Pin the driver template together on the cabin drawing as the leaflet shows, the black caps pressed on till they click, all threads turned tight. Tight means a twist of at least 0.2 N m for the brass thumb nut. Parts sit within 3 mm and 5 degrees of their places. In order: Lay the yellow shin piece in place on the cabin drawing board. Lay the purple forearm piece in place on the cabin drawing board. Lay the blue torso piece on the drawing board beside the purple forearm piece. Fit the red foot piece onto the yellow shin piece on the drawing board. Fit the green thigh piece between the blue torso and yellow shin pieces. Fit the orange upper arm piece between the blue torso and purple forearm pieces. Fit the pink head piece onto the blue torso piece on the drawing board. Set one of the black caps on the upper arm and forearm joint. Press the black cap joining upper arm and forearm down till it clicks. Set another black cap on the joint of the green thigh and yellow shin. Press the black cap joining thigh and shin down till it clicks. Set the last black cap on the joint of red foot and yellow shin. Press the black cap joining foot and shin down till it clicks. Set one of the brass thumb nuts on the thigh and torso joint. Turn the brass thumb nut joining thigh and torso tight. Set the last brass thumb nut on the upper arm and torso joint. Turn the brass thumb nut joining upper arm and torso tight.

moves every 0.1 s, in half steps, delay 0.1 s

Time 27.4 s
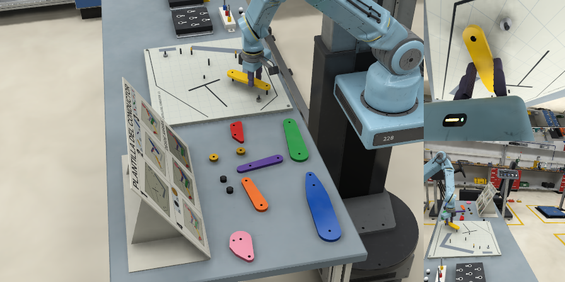C539 R524747627499600500439499421032e549634579

hold
hold
R502498503
R504498505502500499500
R504502505
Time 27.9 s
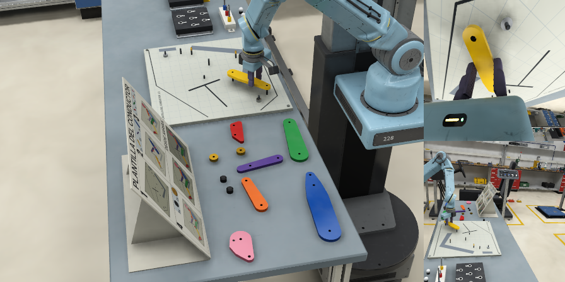C539 R525747628499600500439499421032e549634579

R501508502
R500512500
R500512500
R500516497
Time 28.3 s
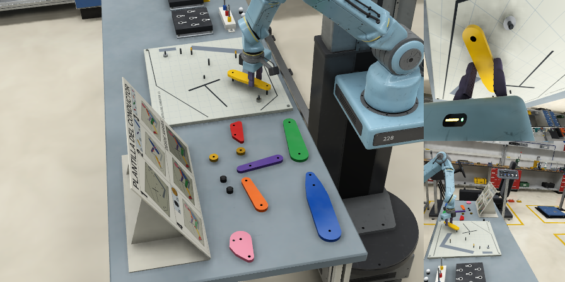C539 R525748628499600501439500421032e548634580

R502514499
R500512497
R500510497
R500510497
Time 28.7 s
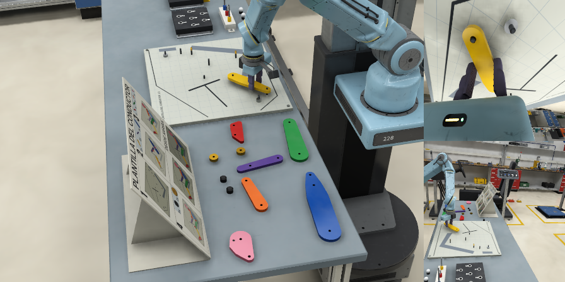C539 R525751628499600501439500421032e546636580

R500512497
R500512497
R500512497
hold
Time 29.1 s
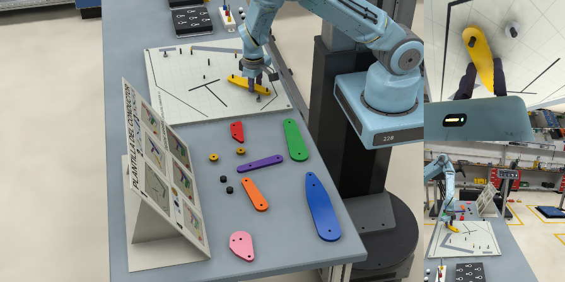C539 R525753628499600501439500421032e545637581

hold
hold
R502500499500502500510
R502500499500502500508
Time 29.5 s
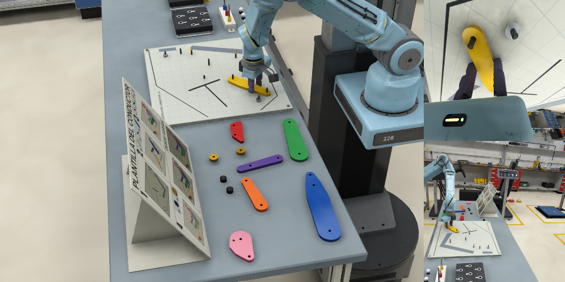C539 R525754628499600501439500421032e545638581

R500500500
hold
R499498498
R498494497
R498482497
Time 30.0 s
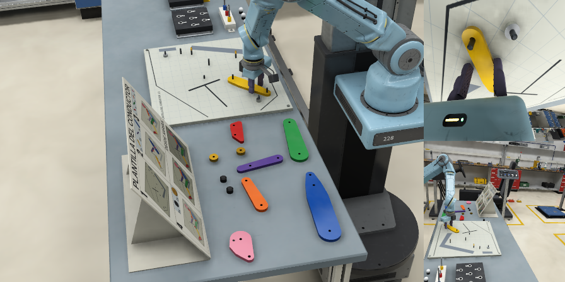C539 R525754628499600501438500421040e545638581

R500464500
R500454490500506500500
R498456474500518500500
R497468450499536498497
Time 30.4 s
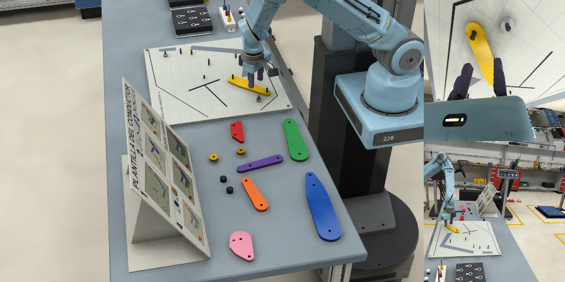C539 R525747627499600501437500422040e549634578

R495482424497558500500
R495492404500572500500
R495498396500578500500e531532382
R496502395497580500500e535540384
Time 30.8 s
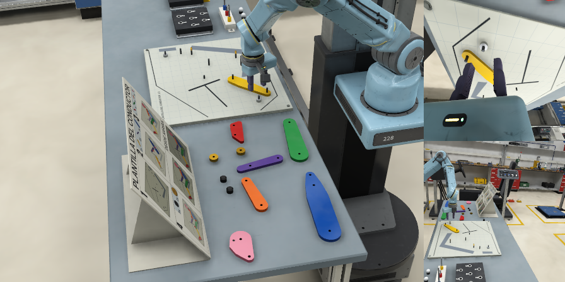C539 R523742612500600501412500453037e555634561

R495502396497580500500
R495502396499580498500
R495500396500578500500
R493500395498580501500
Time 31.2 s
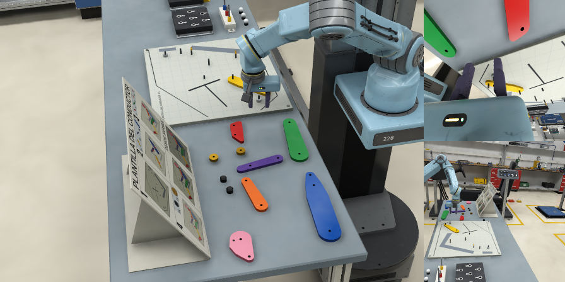C539 R522742589500600501401500511037e564644536

R495500396497580500500
R493502395497580500500
R496502398500578500500
R496506405500574500500
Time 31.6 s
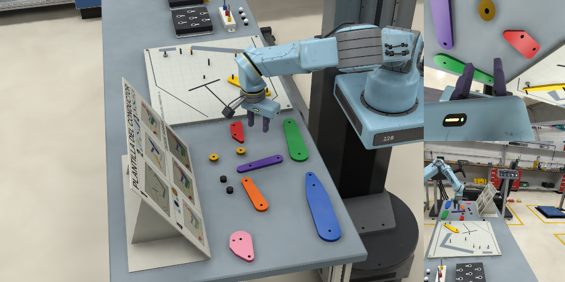C539 R521742566500600501424500566037e577655518

R496512418498562501500
R495518441498546501500e526550468
R499522468497526500500e510540480
R499520488499512498500
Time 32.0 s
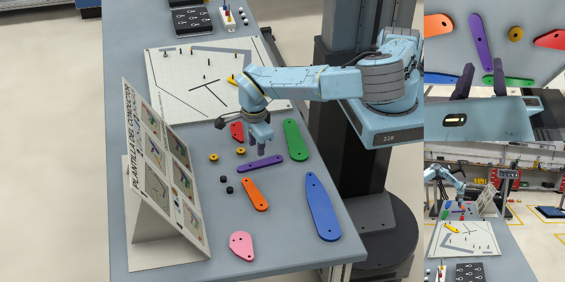C539 R520744549500600501462499592037e586667507

hold
R500502500
hold
hold
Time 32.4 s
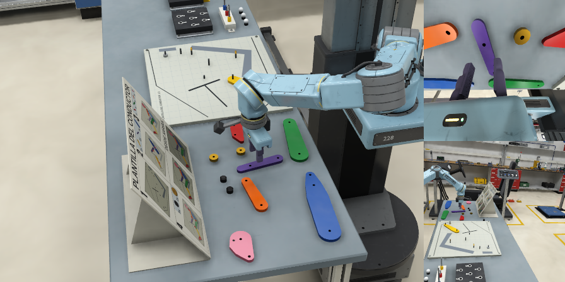C539 R520747547501600501467500594037e586671506

R507512502
R514524505498500501500
R518532504
R515532504
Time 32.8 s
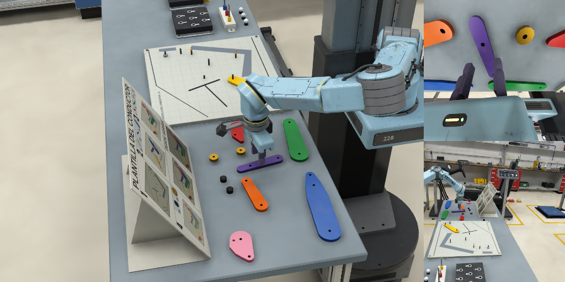C539 R522750548500600500467500594037e587672506

R510530503
R504526502
R501516502
R501508502
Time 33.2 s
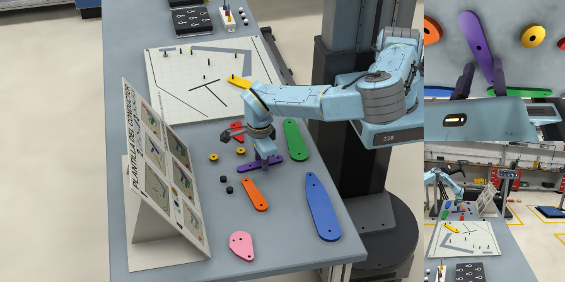C539 R523756548500600500467500594037e587676504

hold
R500502500
R499500498500500500463
hold
R500500500
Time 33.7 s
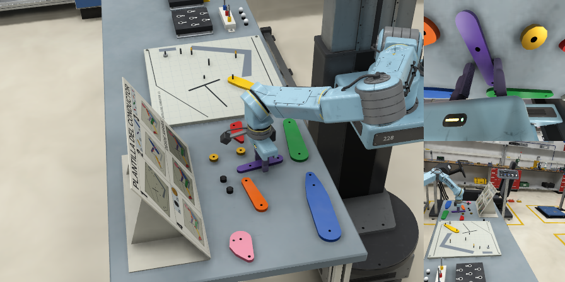C539 R524757548500600500467500594037e587677504

hold
hold
hold
hold
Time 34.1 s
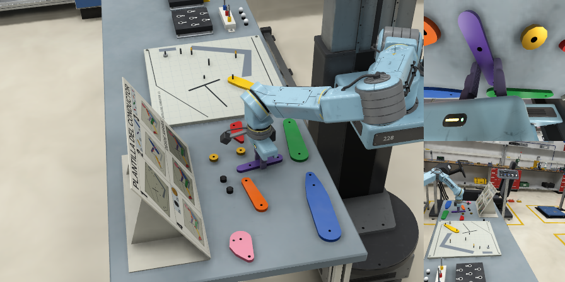C539 R524757548500600500467500594024e587677504

hold
R500478500
R499454506
R490438527500494500500
R480438553500486500500
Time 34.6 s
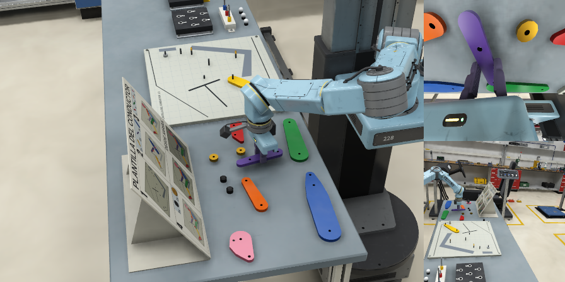C539 R523750549500600500466500594024e587673505

R469454586500478500500
R463476610501470502500
R455492624501468502500
R454498622500468500500e405482579
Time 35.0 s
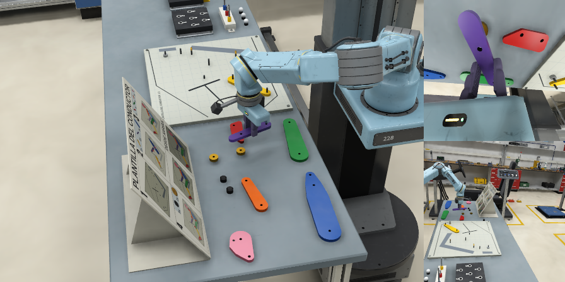C539 R516742569500600500449500586024e575661515

R456500621500468500500
R457500622501468502500
R457498622501468502500
R457498620502468499500
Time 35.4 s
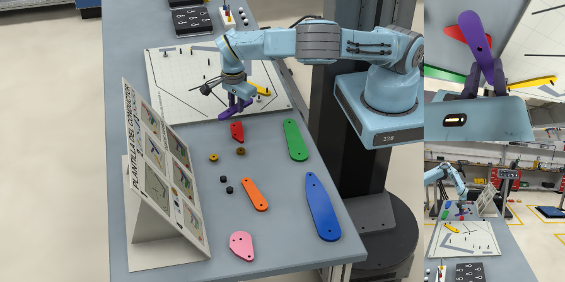C539 R507742596500600499430500571024e555657535

R457500622502468499500
R456500621501468502500
R455498624501466502500
R459498621500468500500e455512609
